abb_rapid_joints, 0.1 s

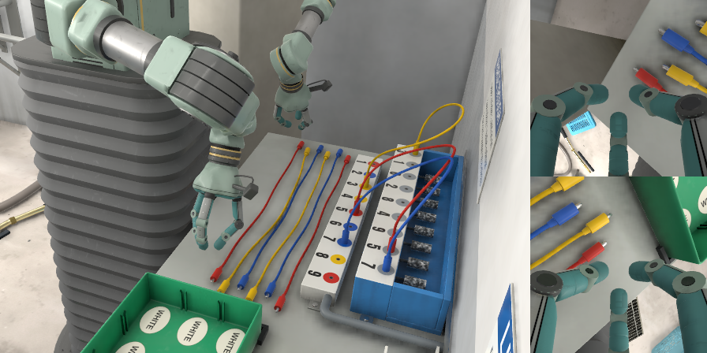R joints 89 26 -131 129 -143 105 46, 319 -241 80, 0 -48 -88, -87 -44 24, 23, tips 0 -20 147, 17 10 146, -17 10 147. L joints 92 42 -136 131 -150 102 36, 319 332 78, -1 47 -88, 87 -44 -24, 24, tips 0 20 147, 17 -10 147, -17 -10 147. Torso joints 462. Base. Camera 675 -996 730, -27 81 -52, 94 33 4
T_ROB_R: MoveAbsJ [88.8,25.9,-131.0,129.2,-142.8,104.8,46.0], vmax, fine, tool0;
T_ROB_R: g_MoveTo 23.5;
T_ROB_R: Set_thumb [0.0,-19.6,146.6];
T_ROB_R: Set_index [17.1,10.0,146.3];
T_ROB_R: Set_middle [-17.0,10.2,146.7];
T_ROB_L: MoveAbsJ [91.5,42.0,-136.2,131.4,-150.2,102.2,35.9], vmax, fine, tool0;
T_ROB_L: g_MoveTo 24.1;
T_ROB_L: Set_thumb [0.0,20.2,146.8];
T_ROB_L: Set_index [17.4,-9.7,146.8];
T_ROB_L: Set_middle [-17.4,-10.1,146.8];
Set_torso [462.4];
Set_base [0.0,0.0,0.0];

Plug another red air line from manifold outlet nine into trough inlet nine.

T_ROB_R: MoveAbsJ [87.0,26.0,-132.2,128.3,-144.9,103.8,46.6], vmax, fine, tool0;
T_ROB_R: g_MoveTo 23.7;
T_ROB_R: Set_thumb [0.0,-19.7,146.7];
T_ROB_R: Set_index [16.7,10.1,146.4];
T_ROB_R: Set_middle [-16.8,9.5,146.1];
T_ROB_L: MoveAbsJ [89.3,42.2,-136.9,130.2,-152.2,101.1,36.7], vmax, fine, tool0;
T_ROB_L: g_MoveTo 24.0;
T_ROB_L: Set_thumb [0.0,20.0,146.8];
T_ROB_L: Set_index [17.3,-9.6,146.8];
T_ROB_L: Set_middle [-17.1,-10.1,147.2];
